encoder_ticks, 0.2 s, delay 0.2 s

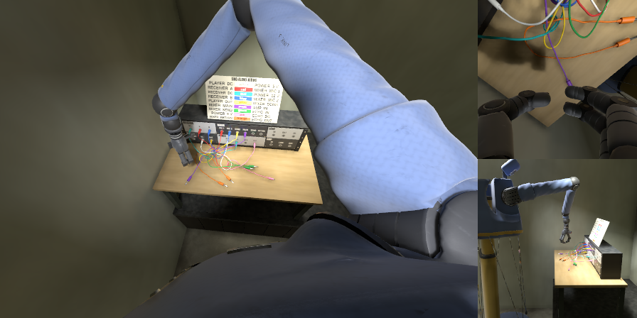R joints 106 3 -134 96 -43 12 -15, 728 99 139, -1 5 -100, -96 -29 0, 21, tips 0 -23 159, 15 21 160, -15 21 160. Torso joints 904. Head -19 53. Camera 128 -9 853, 57 -20 -80, -32 -95 1
3251,2088,527,3143,1562,2182,1879,21,0,-23,159,15,21,160,-15,21,160,904,1833,2651

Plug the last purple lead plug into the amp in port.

3177,2093,575,3158,1501,2119,1530,21,0,-23,159,15,22,160,-15,21,160,904,1834,2650
